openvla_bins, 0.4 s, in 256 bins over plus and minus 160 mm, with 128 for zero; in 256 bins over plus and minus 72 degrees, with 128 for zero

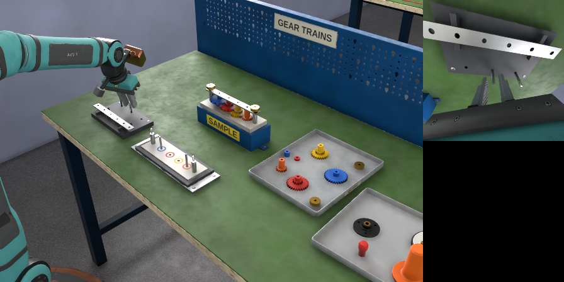R -274 -128 1595, 18 61 77, -91 -20 37, 22. Camera 834, -5 -83 -56

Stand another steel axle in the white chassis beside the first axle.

128 128 128 128 128 128 52
